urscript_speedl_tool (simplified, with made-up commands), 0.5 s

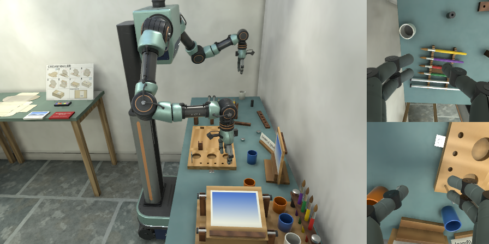R 150 658 875, 2 100 6, -13 -5 99, 55, tips 0 -37 145, 12 35 146, -12 35 147. L 367 524 1656, 0 100 0, -10 0 -100, 40, tips 0 29 146, 12 -28 147, -12 -28 147. Base. Camera 767, -3 48 88, 100 6 0

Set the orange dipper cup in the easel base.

right: speedl(in_tool([-0.098, -0.190, -0.003, 0.07, 0.04, 0.41]), a=5)
right: rq_move(143)
right: set_thumb([0.000, 0.000, 0.000])
right: set_index([0.000, 0.000, 0.000])
right: set_middle([0.000, 0.000, 0.000])
left: speedl(in_tool([0.000, 0.000, 0.000, 0.00, 0.00, 0.00]), a=5)
left: rq_move(174)
left: set_thumb([0.000, 0.000, 0.000])
left: set_index([0.000, 0.000, 0.000])
left: set_middle([0.000, 0.000, 0.000])
set_base([0.000, 0.000, 0.000])
